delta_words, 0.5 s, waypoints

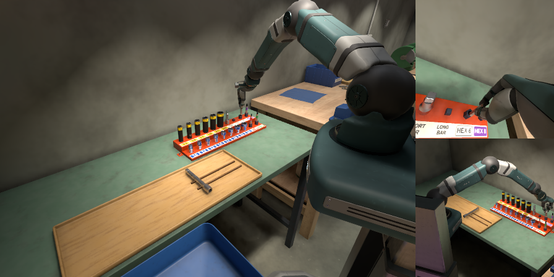R 170 441 1137, -3 100 0, -19 0 98, 0, tips 17 36 124, 16 57 125, 7 45 65. Base. Camera 554, -1 49 87, 100 3 0

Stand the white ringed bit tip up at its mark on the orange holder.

R left 2 down 4 tipaway 2 cw 1 tipleft 2t500508498i501493498m500500499 B500500500
